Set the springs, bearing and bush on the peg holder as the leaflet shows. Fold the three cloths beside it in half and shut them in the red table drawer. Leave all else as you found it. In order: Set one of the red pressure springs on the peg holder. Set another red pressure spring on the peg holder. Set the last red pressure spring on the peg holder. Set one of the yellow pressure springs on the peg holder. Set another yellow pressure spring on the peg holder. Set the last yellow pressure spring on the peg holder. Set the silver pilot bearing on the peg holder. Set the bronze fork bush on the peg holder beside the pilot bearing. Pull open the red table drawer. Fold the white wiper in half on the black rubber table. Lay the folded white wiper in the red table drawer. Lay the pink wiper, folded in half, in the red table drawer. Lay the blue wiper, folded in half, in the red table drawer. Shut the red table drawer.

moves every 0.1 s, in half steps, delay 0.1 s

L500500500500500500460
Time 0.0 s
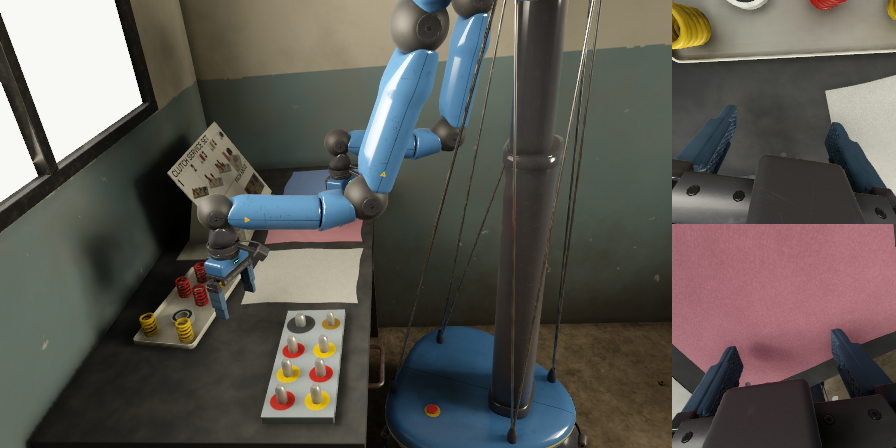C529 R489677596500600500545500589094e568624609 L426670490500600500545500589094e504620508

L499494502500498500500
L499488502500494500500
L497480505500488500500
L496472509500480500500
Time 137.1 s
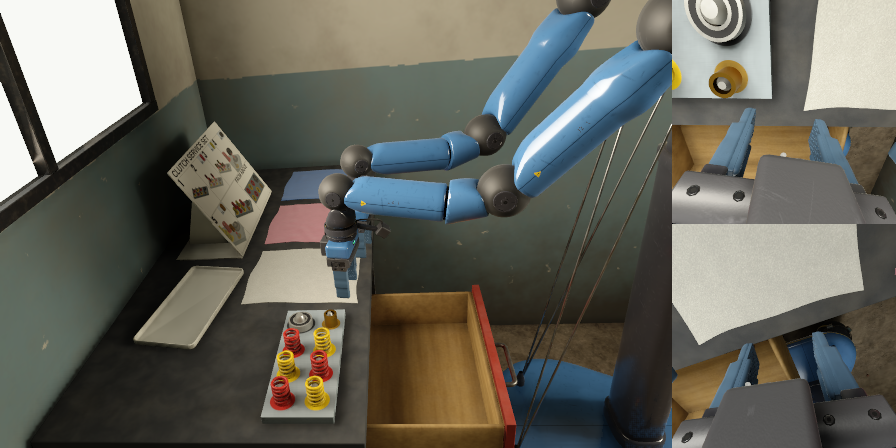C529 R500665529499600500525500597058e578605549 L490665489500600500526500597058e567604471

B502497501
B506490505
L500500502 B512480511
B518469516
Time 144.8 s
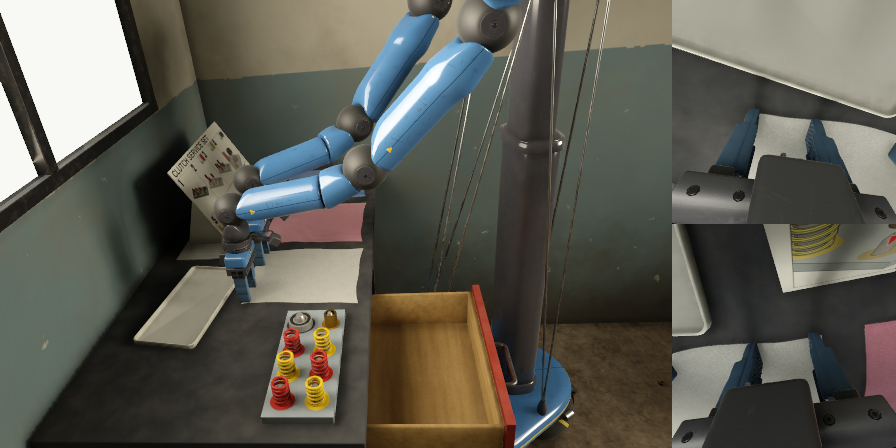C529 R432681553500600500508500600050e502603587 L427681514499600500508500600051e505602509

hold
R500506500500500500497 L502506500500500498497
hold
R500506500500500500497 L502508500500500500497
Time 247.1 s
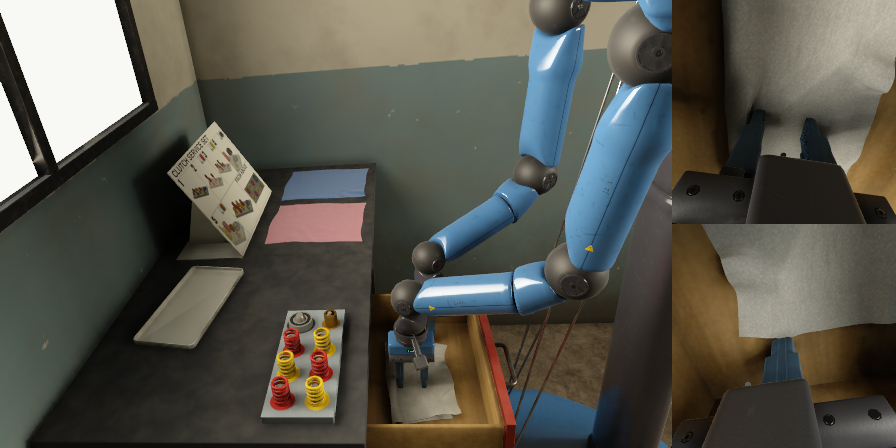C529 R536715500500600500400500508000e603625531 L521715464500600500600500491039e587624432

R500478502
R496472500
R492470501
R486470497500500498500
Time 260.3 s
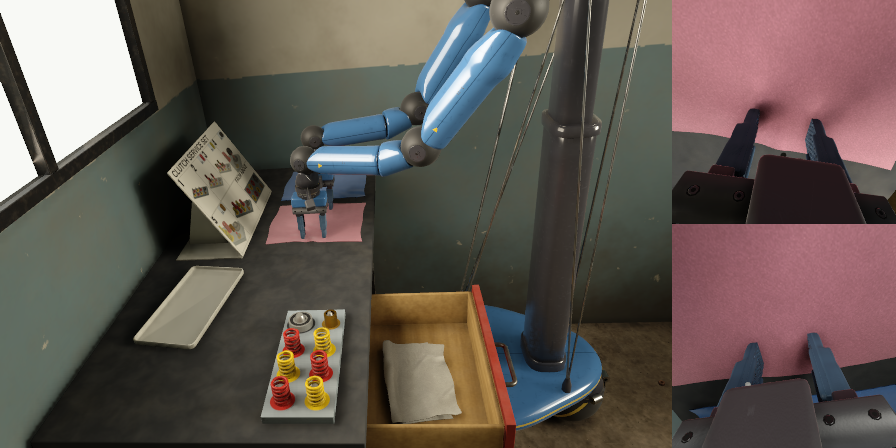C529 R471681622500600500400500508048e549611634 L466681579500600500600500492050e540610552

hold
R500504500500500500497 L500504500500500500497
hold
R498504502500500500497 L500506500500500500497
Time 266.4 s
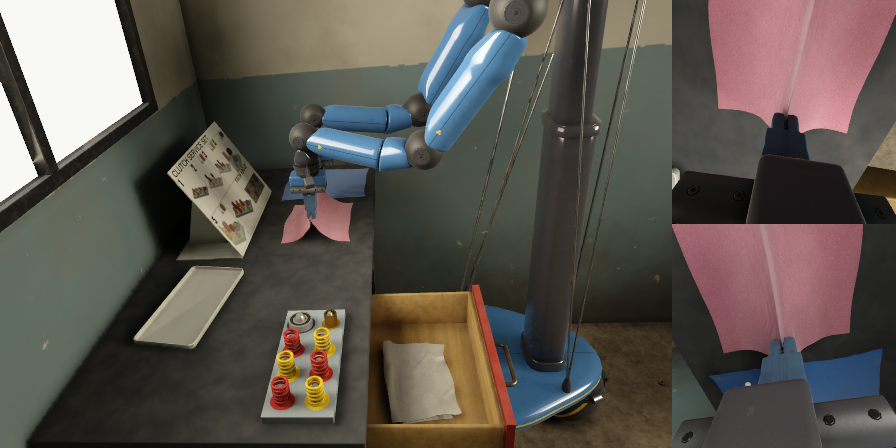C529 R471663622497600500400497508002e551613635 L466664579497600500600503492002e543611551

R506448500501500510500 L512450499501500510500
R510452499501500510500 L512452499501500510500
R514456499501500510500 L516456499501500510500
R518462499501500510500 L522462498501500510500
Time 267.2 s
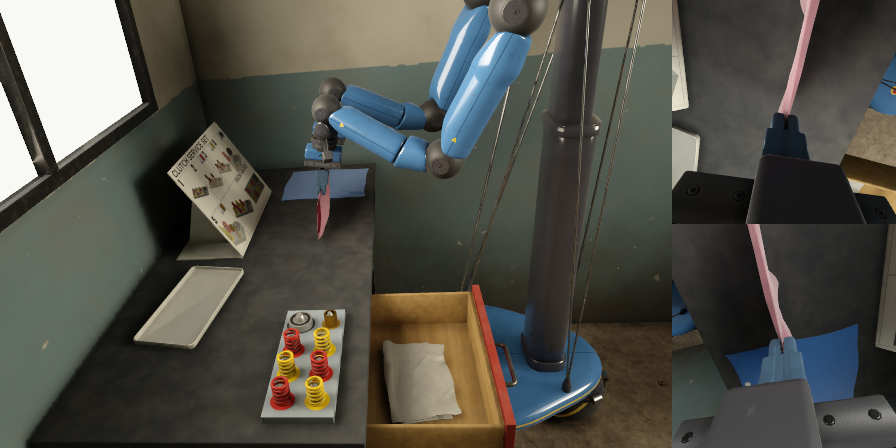C529 R479646622482598501402482508002e561618635 L476646578483598502598517492002e554618548

R550488496500500506500 L550488496500500506500
R548492496 L548490496
R550496496500500502500 L548494496500500504500
R550498496500500504500 L550498496
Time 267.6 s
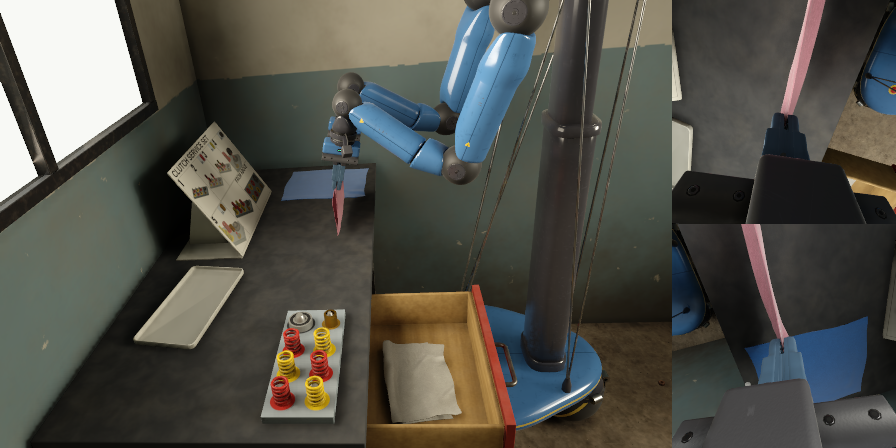C529 R490643621479598502403479508002e571621636 L487643577479598502597521492002e563621546

R550498496 L552500496500502502500
R550498496500500502500 L550500496500502502500
R544500496500500502500 L544500496500500502500
R534502497 L536500497
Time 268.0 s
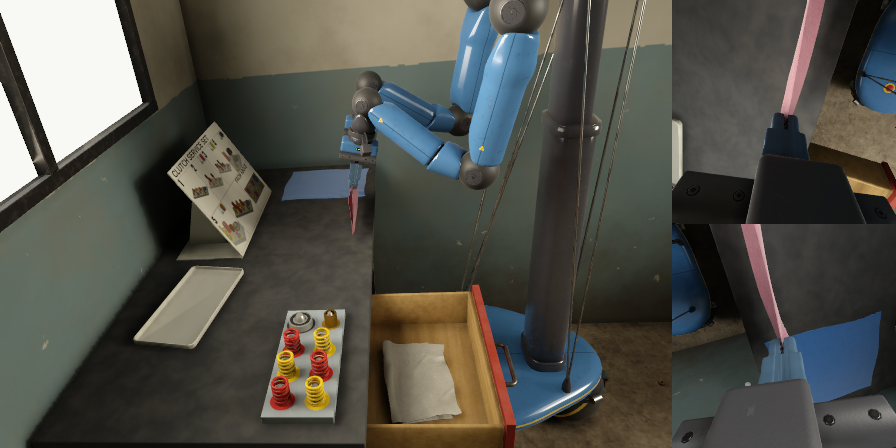C529 R501643620476597502403476508002e581624638 L498643576477597502597523492002e573624542

R524502498 L524500498500500502500
R514500499500500500500 L512500499
R506500500 L506500500
hold
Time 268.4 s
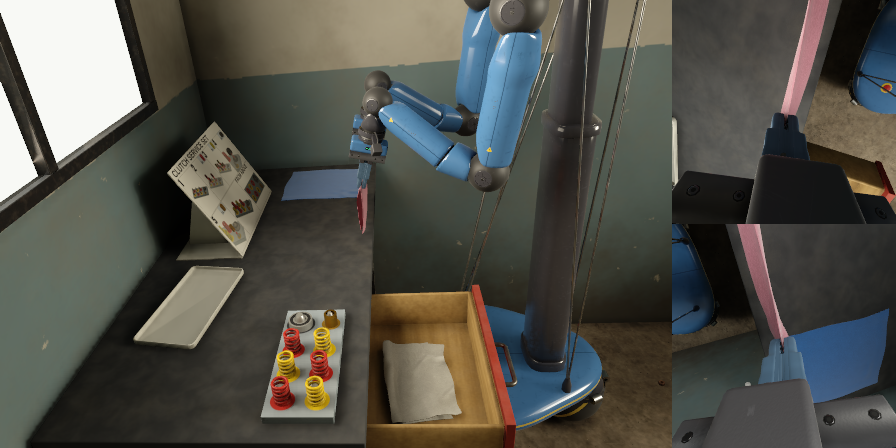C529 R506643619476597502403476508002e587625639 L503643576476597502597525492002e578625540

hold
hold
hold
hold
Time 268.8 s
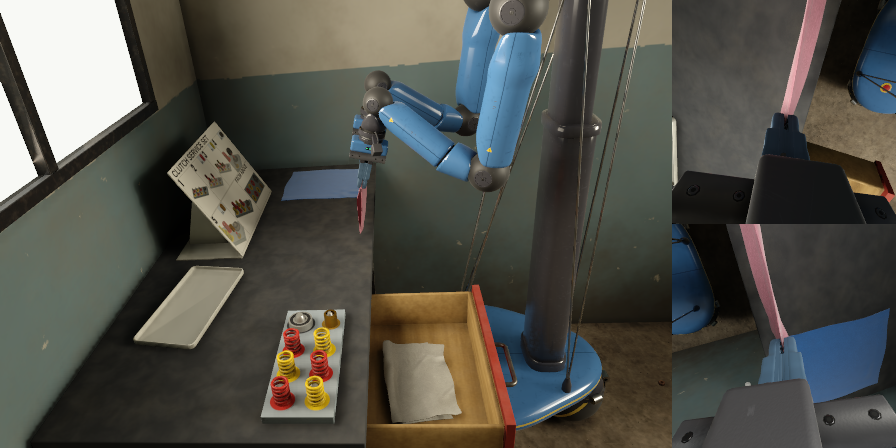C529 R506643619476597502403476508002e587625639 L503643576476597502597524492002e578625540

hold
hold
hold
hold
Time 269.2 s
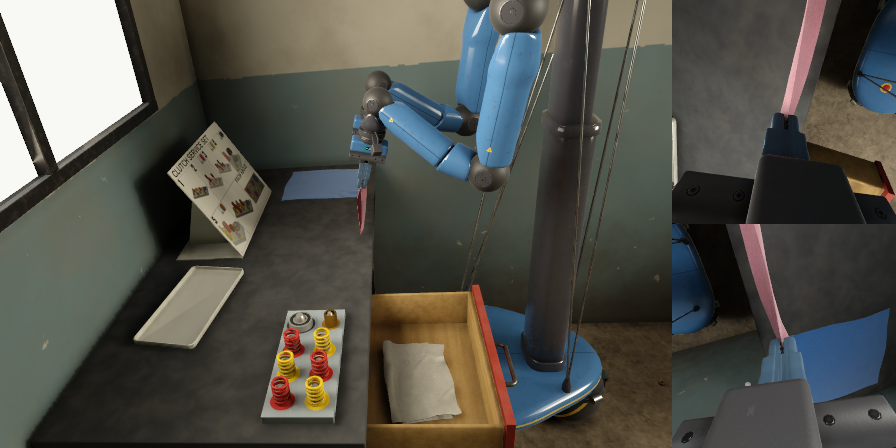C529 R506643619476597502403476508002e587625639 L503643576476597502597524492002e578625540

hold
hold
hold
hold
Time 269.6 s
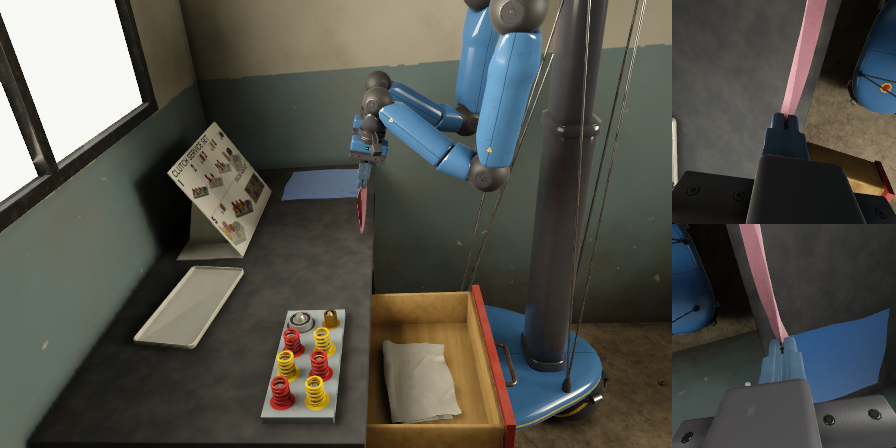C529 R506643619476597502403476508002e587625639 L503643576476597502597524492002e578625540

hold
hold
hold
B500501500
B499506500
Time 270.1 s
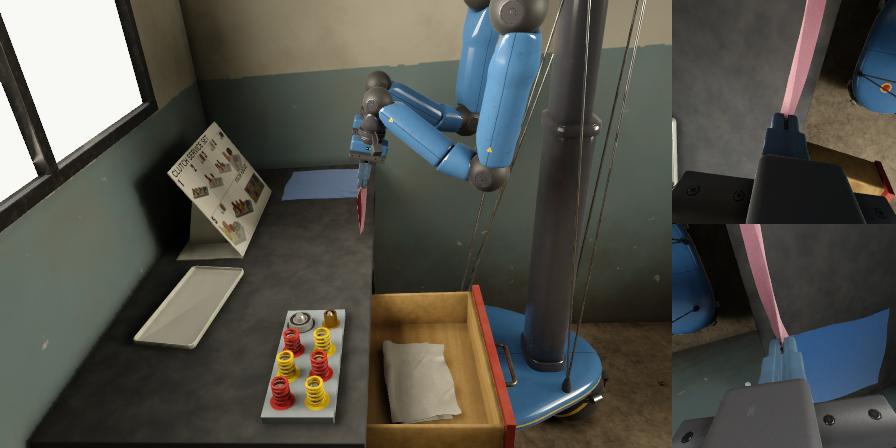C529 R506643619476597502403476508002e587625639 L503643576476597502597524492002e578625540

L500500498 B498512500
B497518500
R502498494502500502500 B496523500
B495528500
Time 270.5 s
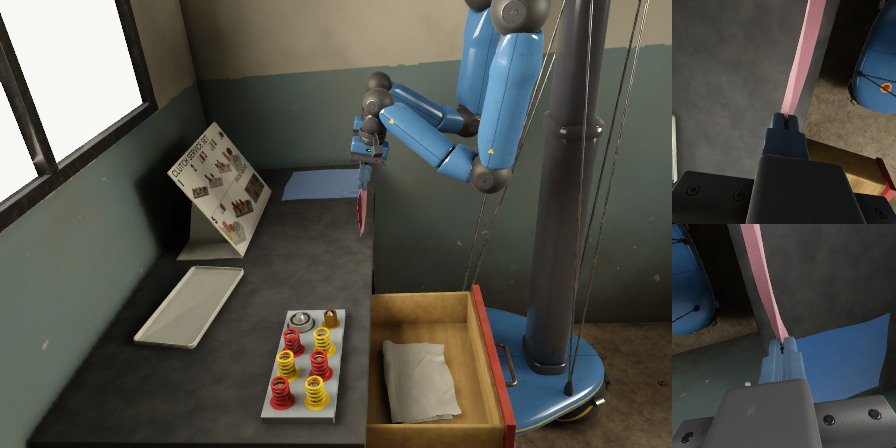C529 R506644615476597501403476508002e587625634 L503643572476597502597524492002e579625535

B495533500
B494537500
B493540500
B492544500
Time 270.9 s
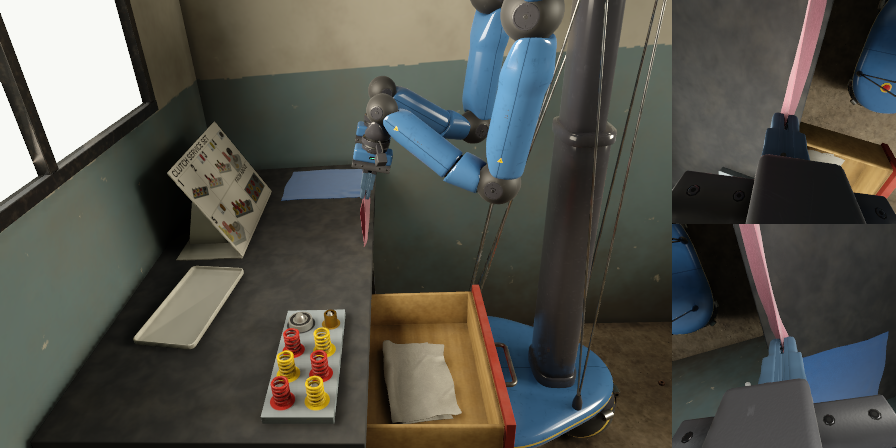C529 R508643600476597502403475508002e589625620 L504643557476597502597524492002e580625521

B492548500
B492551499
B491553499
B491554500
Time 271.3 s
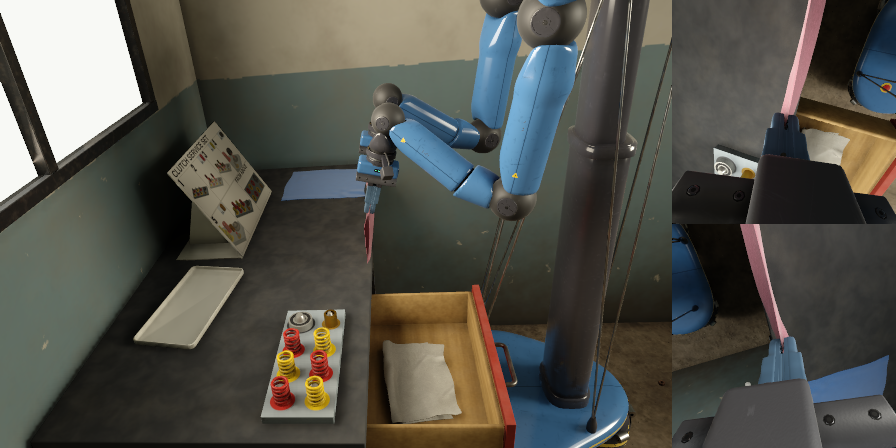C529 R509643579476597502403475508002e591625599 L506643535476597502597524492002e582625500

B491555500
B491555500
B490556500
B490555500
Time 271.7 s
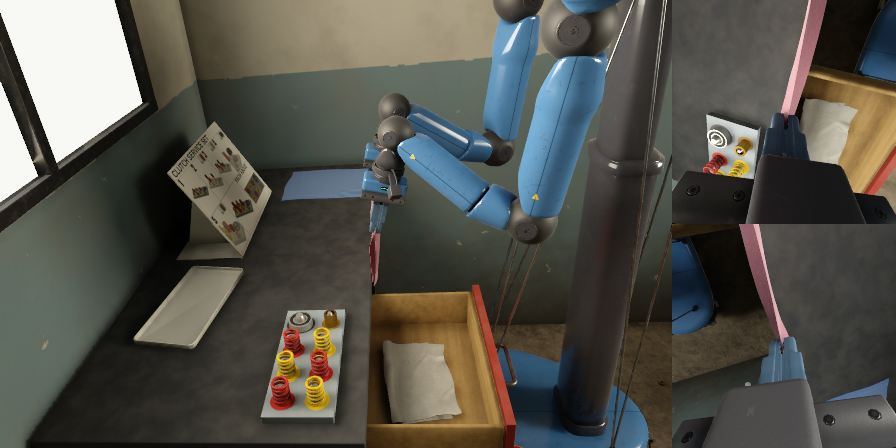C529 R511643554476597502403475508002e593625574 L508644511476597502597524492002e583625475

B491553500
B492551500
B492549500
B492546500
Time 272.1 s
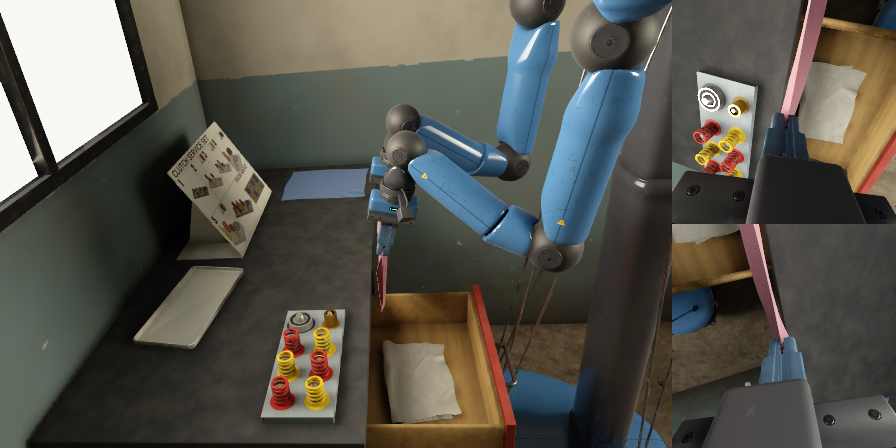C529 R514643530475597503403475508002e595625550 L510643486476597503597525492002e586625451

B493543500
B494539500
B494534500
B495529500
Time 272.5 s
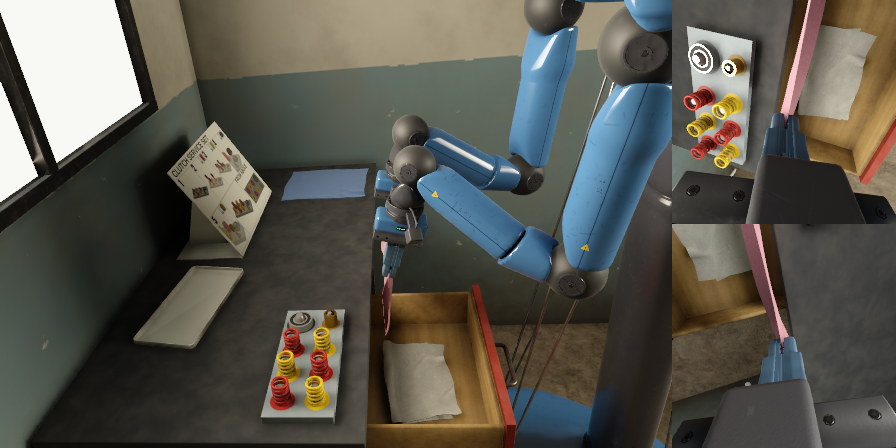C529 R515643510476597503403475508002e596625530 L512644467476597503597524492002e587625431

B496525500
B497520500
B497514500
B498508500
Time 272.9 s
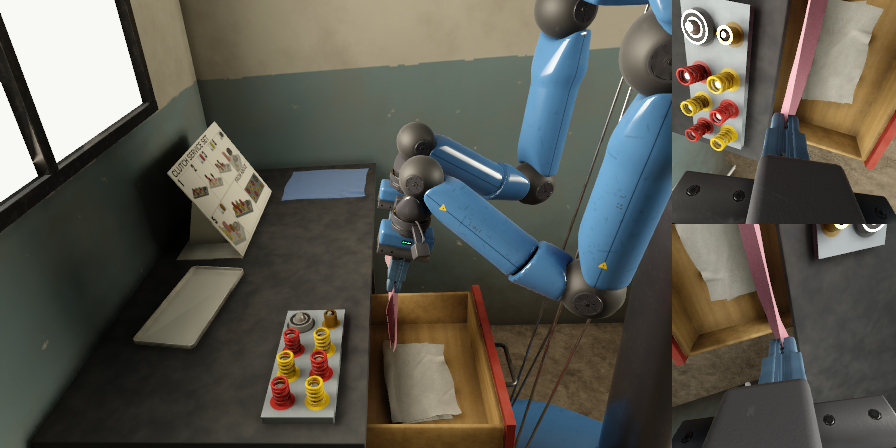C529 R516643499476597503403475508002e597625519 L512644455476597503597524492002e588625419

hold
hold
hold
hold
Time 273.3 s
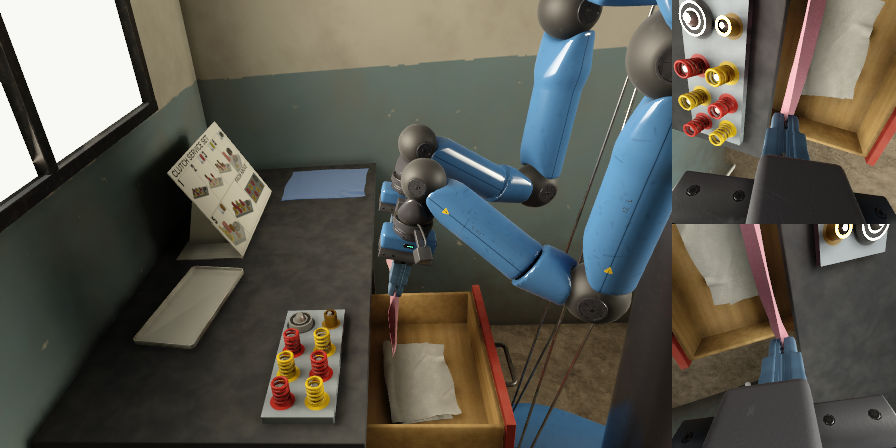C529 R516643497476597502403475508002e598625516 L513643453476597503597524492002e588625417

hold
hold
hold
hold
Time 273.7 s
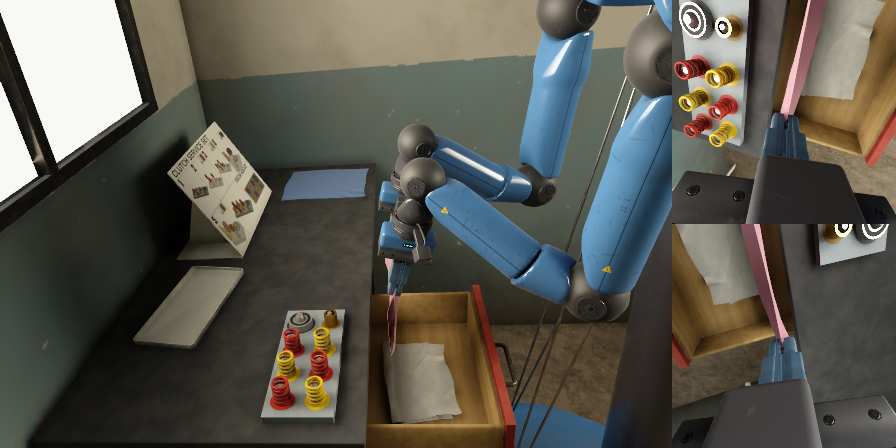C529 R516643497476597502403475508002e598625517 L513644453476597502597524492002e588625418

hold
hold
hold
hold
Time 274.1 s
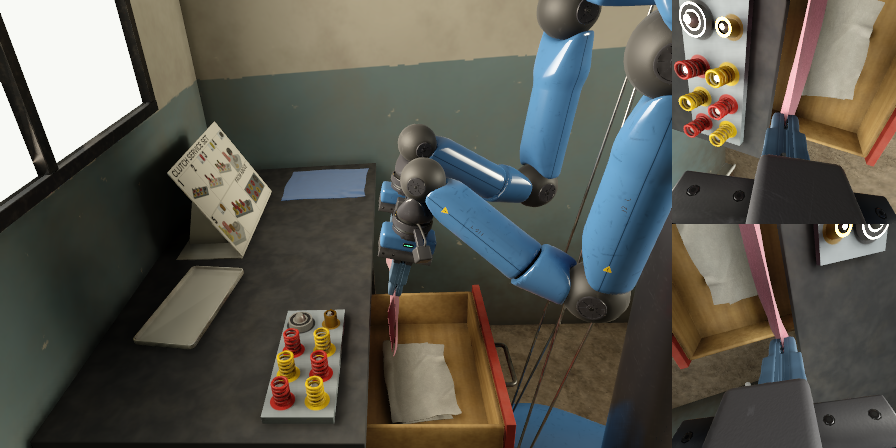C529 R516643497476597502403475508002e598625517 L513644453476597502597524492002e588625417

R506502498 L506502498
R514508495500500498500 L514508495500500498500
R523514492500500496500 L521514492500500496500
R529518490500500496500 L529518490500500496500
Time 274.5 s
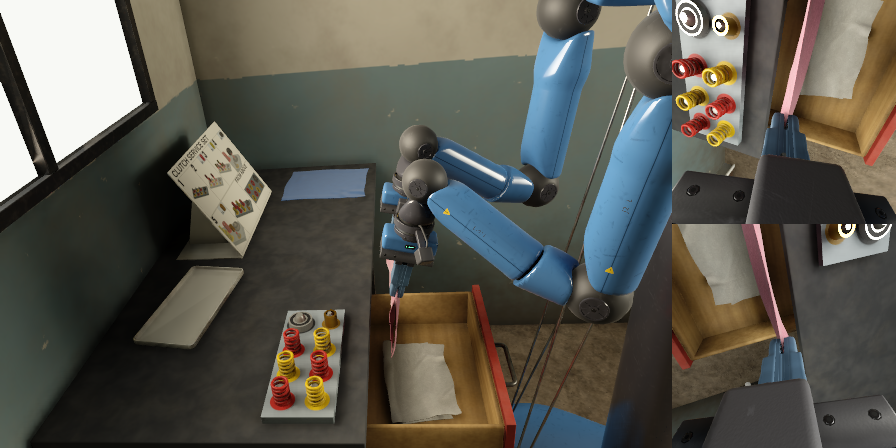C529 R517644497476597502403476508002e599625517 L514644453476597502597524492002e590625417

R535522487500500496500 L537522487500500496500
R541526487499500494500 L541524485499500494500
R543526484500500494500 L543526484500500494500
R545528484500500494500 L543528484500500494500
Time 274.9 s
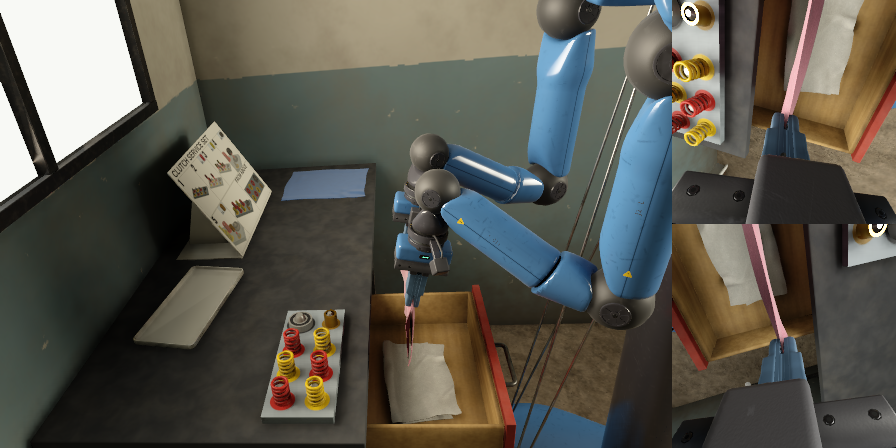C529 R525649494480598502402480508002e605625519 L522649450480598502598520492002e596625413

R543528484499500494500 L543528484499500494500
R543526484498500494500 L543526484499500492500
R543528484497500492500 L543528484497500492500
R541528485499500492500 L541528487498500494500
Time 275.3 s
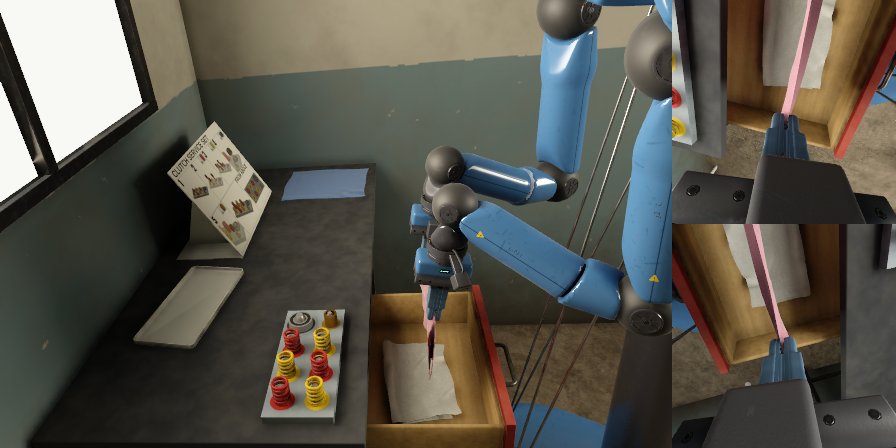C529 R535655490484599502402484508002e612625522 L531655447485599502598515492002e605625408

R537530487499500494500 L539530489499500494500
R535534489499500494500 L535534489501500492500
R534538493499500492500 L531538491499500492500
R530542496499500490500 L528542494499500492500
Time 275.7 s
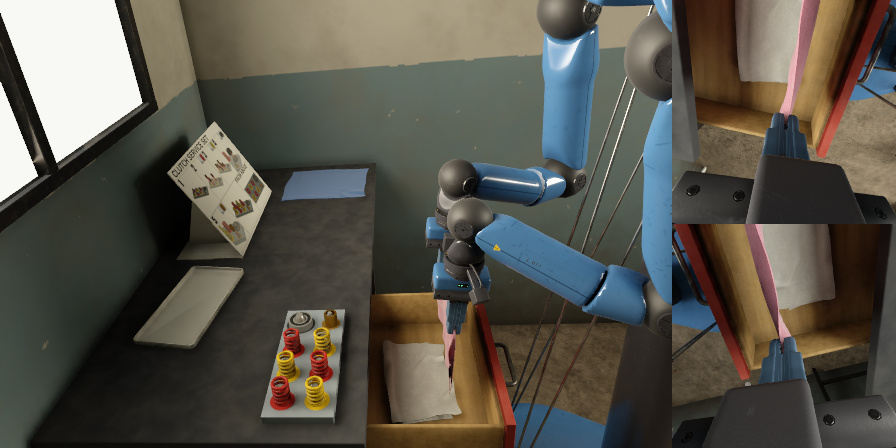C529 R543662487489599501401489509002e617625525 L540662444490600501599510492002e612624404

R526544496499500490500 L526544496499500492500
R522544498499500492500 L524544498499500492500
R520540498499500492500 L520538498499500492500
R516532499498500494500 L516530499500500494500
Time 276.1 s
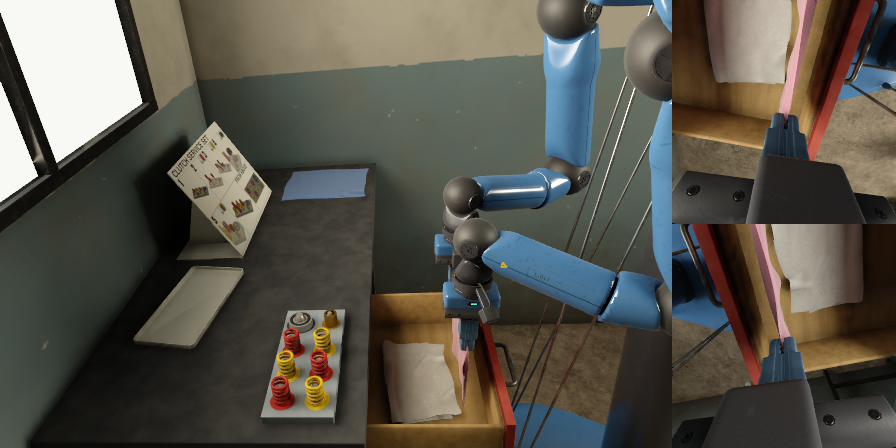C529 R549672487496600501400496509002e619624527 L546672443496600500600504492002e616623401

R510520499500500496500 L510522499500500496500
R506512500500500498500 L508514499
R504506500 L504506500500500498500
hold
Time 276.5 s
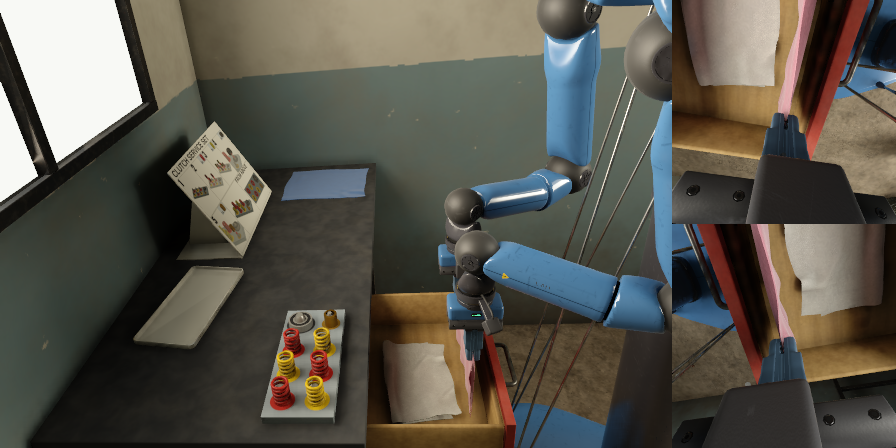C529 R552677486499600500400499509002e620624527 L548678443500600500600500492002e616623401

hold
L500498500
hold
hold
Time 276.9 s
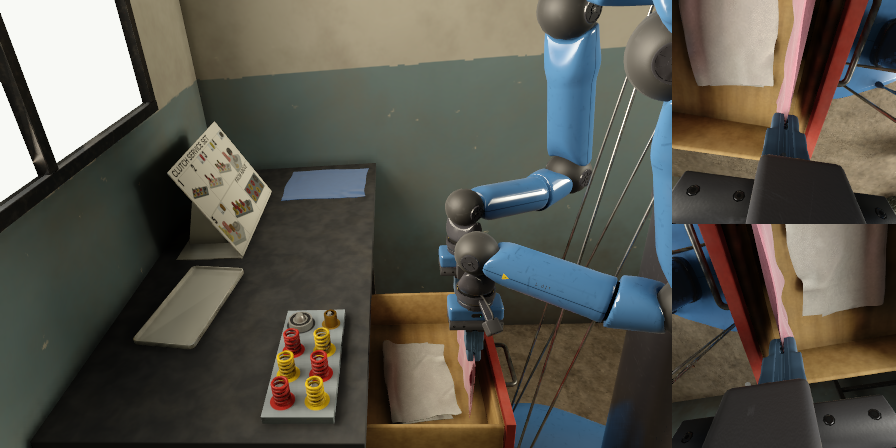C529 R552678486499600500400499509002e620624528 L548678443500600500600500492002e616623401

hold
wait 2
R500504500 L500504500
R500508500 L500510500
R498514500 L500516500
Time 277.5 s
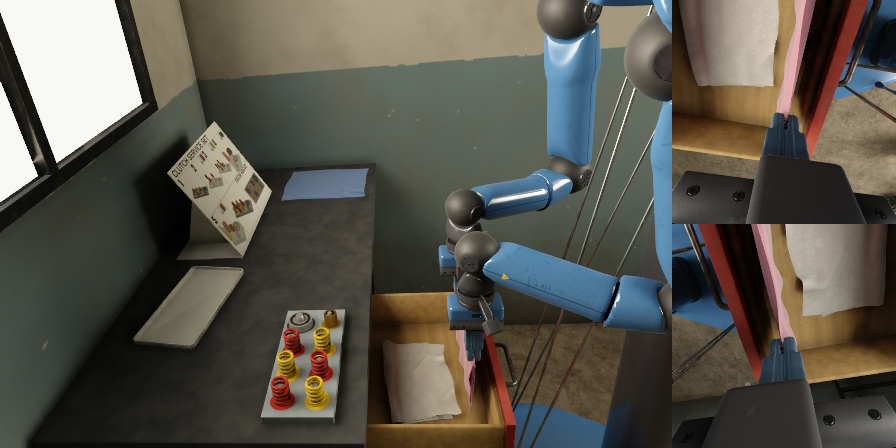C529 R552678486500600500400500509002e620624528 L548678443500600500600500492002e616623401

R498520498 L498520500
R496524498 L494522500
R490524501 L490524501
R482522501 L484522501
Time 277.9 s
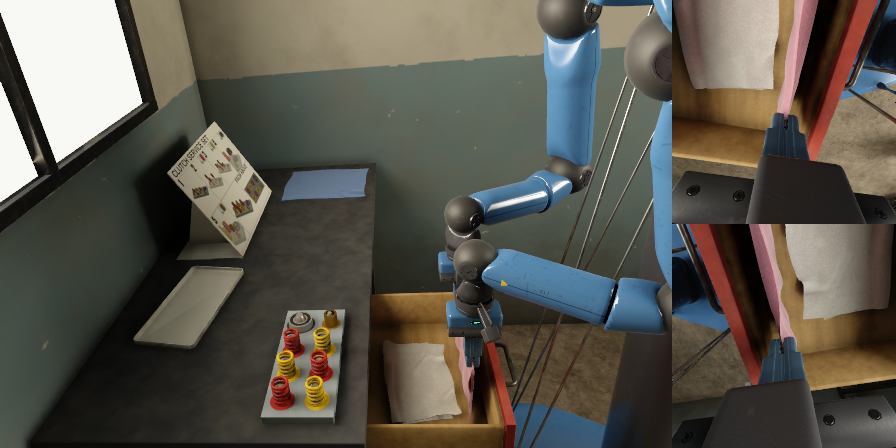C529 R551682486500600500400500509002e620624527 L548682443500600500600500492002e616623401

R478518502 L478518502
R474516502 L474516500
R474516502 L474516502
R474516502 L474516502
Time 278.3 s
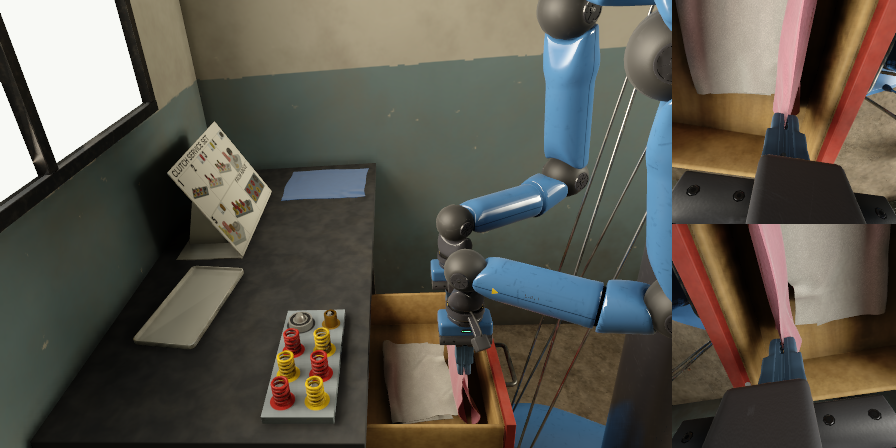C529 R547687487500600500400500509002e617625525 L543687443500600500600500492002e613624404

R474516502 L474516502
R474516502 L472516502
R474516502 L474516502
R474518502 L476518502
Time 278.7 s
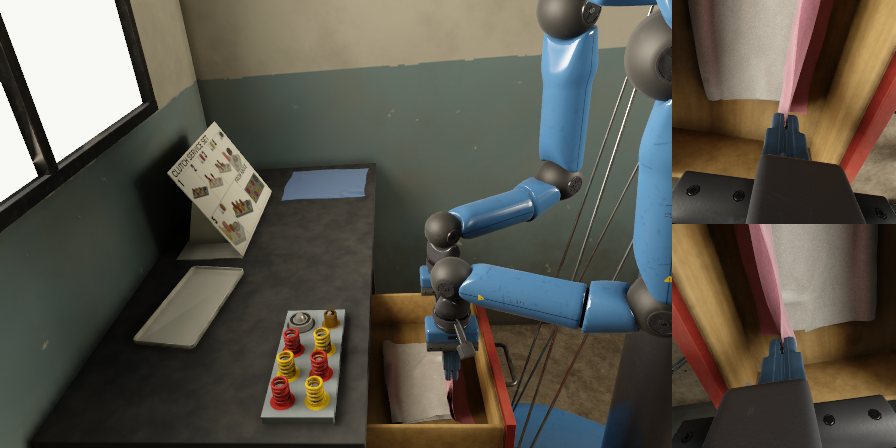C529 R541691487500600500400500509002e613625522 L537691443500600500600500492002e608625407

R478520502 L478520502
R478520502 L476520502
R478520502 L478520502
R478520502 L478520502
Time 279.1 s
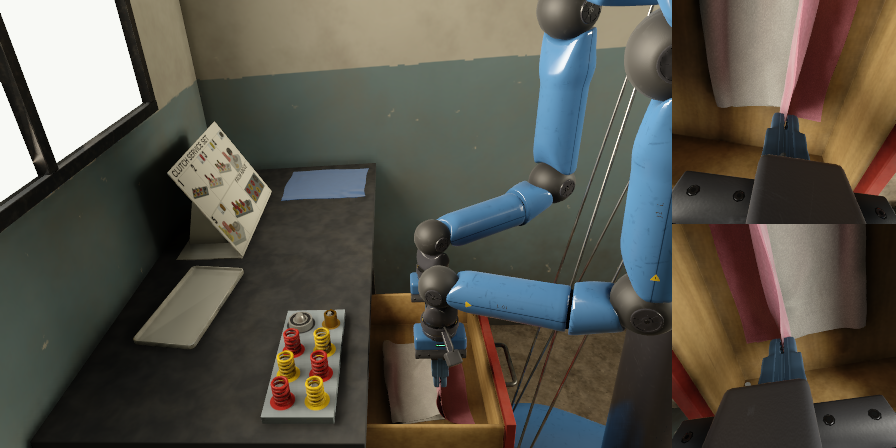C529 R536695487500600500400500509002e608625520 L532695444500600500600500492002e603625410

R478520502 L478520502
R478520502 L478520502
R478520502 L478522502
R478522502 L478522502
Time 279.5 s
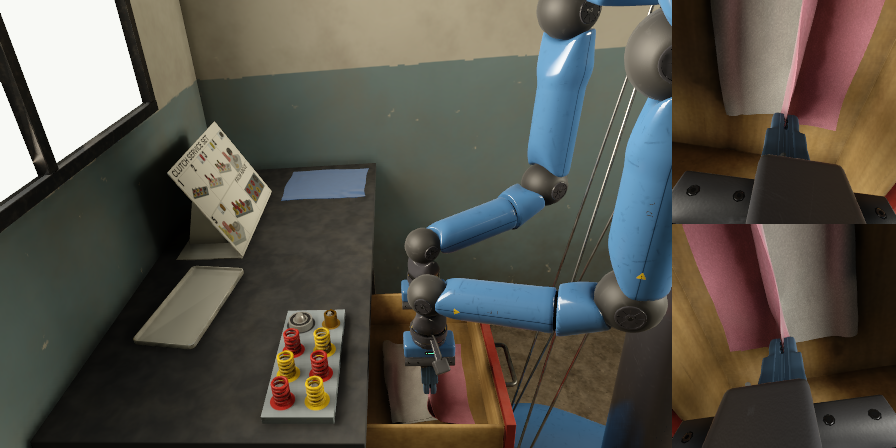C529 R531700488500600500400500509002e603625518 L527700444500600500600500492002e598625412

R478522502 L480522502
R480522502 L480522502
R482522501 L480522502
R482524501 L480524502
